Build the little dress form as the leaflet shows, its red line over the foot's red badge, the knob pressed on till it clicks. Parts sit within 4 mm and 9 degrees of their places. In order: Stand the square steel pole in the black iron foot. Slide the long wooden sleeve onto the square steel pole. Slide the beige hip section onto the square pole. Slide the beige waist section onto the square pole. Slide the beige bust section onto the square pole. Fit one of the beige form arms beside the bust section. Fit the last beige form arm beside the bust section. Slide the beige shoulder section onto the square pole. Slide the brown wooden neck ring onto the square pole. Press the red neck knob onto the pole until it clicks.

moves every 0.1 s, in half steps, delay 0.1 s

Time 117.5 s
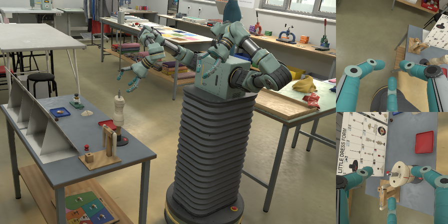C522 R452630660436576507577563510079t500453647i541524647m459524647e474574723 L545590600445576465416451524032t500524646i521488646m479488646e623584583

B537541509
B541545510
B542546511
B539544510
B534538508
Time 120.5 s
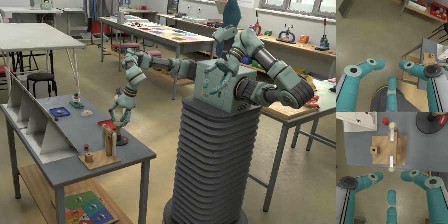C522 R452659605471596502595528513035t500475646i523513645m478513645e460597673 L548591549447577463415451519032t500524646i521488646m479488646e627584538

Rt500499501i501500501m499501501
Rm499501501
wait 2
R495510503
R491526502
R487542503
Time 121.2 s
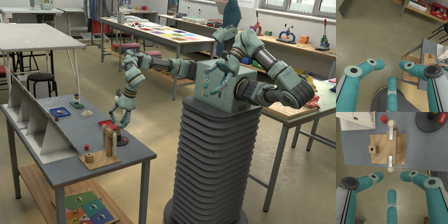C522 R453660605472596502595527514037t500474647i523513646m477513647e460598673 L549591549447576463415451519032t500524646i521488646m479488646e627584538

R487548503
R487548503
R489542504498500500500
R489534504
R491528504
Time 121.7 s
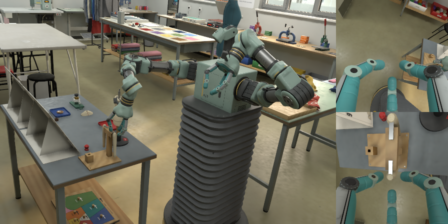C522 R449671605473596502595527514037t500474647i523513646m477513647e459606673 L548591549447577463415451519032t500524646i521488646m479488646e627584538

R493522503
R495518503
hold
hold
hold
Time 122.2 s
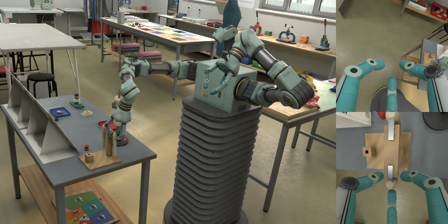C522 R448677605473596502595527513037t500474647i523513646m477513647e458609673 L549591549447576463415451519032t500524646i521488646m479488646e627584538

hold
Rt500505500i497498501m504497500
hold
Rt500505500i496498500m505497500
Rt500501500i495497500m505498500
R502498502i495497500m505498500
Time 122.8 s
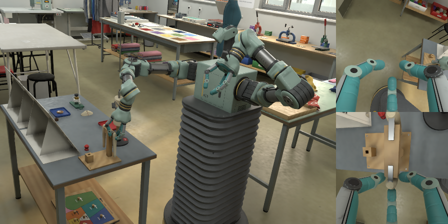C522 R448677605473596502595527513028t500478647i520511647m481510647e458609674 L549591549447577463415451519032t500524646i521488646m479488646e627584538

Ri495497500m505497500
Ri500500499m505497500
Rt500502499i498499499m501499499
Rt500505498i494496497m505497497
Rt500507498i492495497m507496496
Rt500503499i496497498m504498498
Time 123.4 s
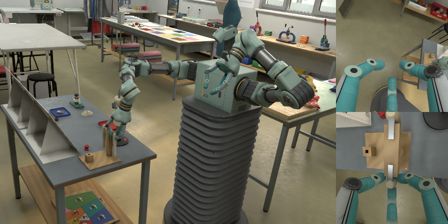C522 R448677604473596502595527514021t500479646i515509646m486508647e458609673 L549591549447576463415451519032t500524646i521488646m479488646e627584538

Rt500503499i496498498m505498498
Ri495497498m506497497
Rt500504499
hold
Rt500504498i494496497m507497496
R502496502503500503500t500505497i493495496m509496495
R502494502507500506500t500506497i492495495
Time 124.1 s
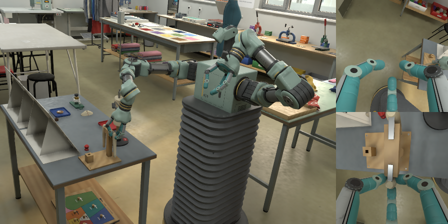C522 R448677605473596502595527514017t500481646i513508646m486507646e458609673 L549591549447577463415451519032t500524646i521488646m479488646e627584538

R502484500508500508500i492495496
R502468500507500506500t500503499i495497498m506498498
R504452499t500504499i494497497m507497497
R505442497500500500500t500503499i495497498m506498498
R518438494497502497500
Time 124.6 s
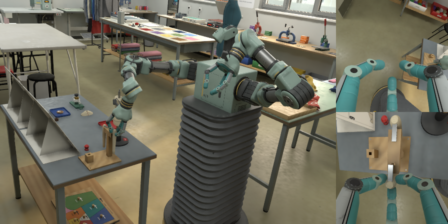C522 R448671604469595506594530515017t500481646i513508646m487507646e460605670 L549591549447577463415451519032t500524646i521488646m479488646e627584538

R537436492495504497500
R559440511495506495500m506497497
R572448544495510497500
R568454580497516497500
R553456604498518498500i493497497m507497497
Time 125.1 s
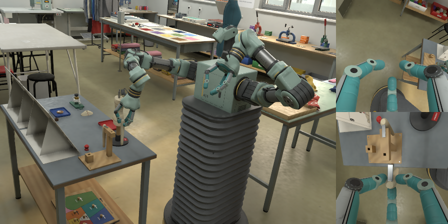C522 R459658607472596504596528509017t500481646i514508646m487507646e461597672 L549591549447577463415451519032t500524646i521488646m479488646e627584538

R534452616498518498500t500505498i492496496m508496496
R517452620498516498500i491496496
R500452621498516498500
R482454619498518498500
R467460605498516498500m509496496
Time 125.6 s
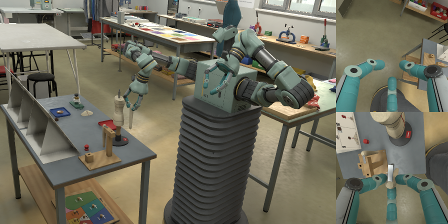C522 R465649631473596506596527497017t500481646i513508646m487507646e457590693 L548591550447576463415451519032t500524646i521488646m479488646e627584538

R453468582498514498500
R452480553500510498500t500504498i493496496m507497496
R461488528500508500500t500503499i495497497m506498497
R477494513
R491496504
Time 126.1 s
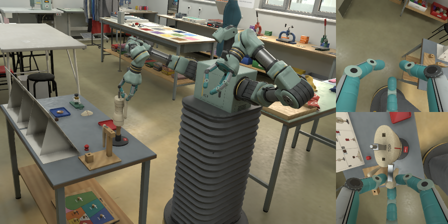C522 R456642648475597507596526487017t500481646i513508646m487507646e457588712 L548591550447576463415451519032t500524646i521488646m479488646e627584538

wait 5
R502498500
hold
R502498500
hold
hold
R490502500500500498500
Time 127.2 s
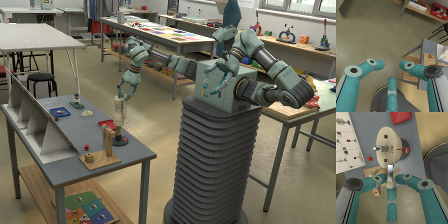C522 R454642648475596507596526486017t500481646i513508646m487507646e457588713 L548591550447577463415451519032t500524646i521488646m479488646e627584538

R480508500501500496500
R474512498501500496500
R478510499501500496500
R485504501
hold
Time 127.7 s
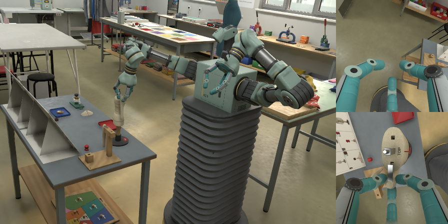C522 R450644647477597508596524486017t500481646i513508646m487507646e456590712 L548591550447577463415451519032t500524646i521488646m479488646e627584538

hold
Ri494498497m505498498
hold
hold
R503500503500498502500
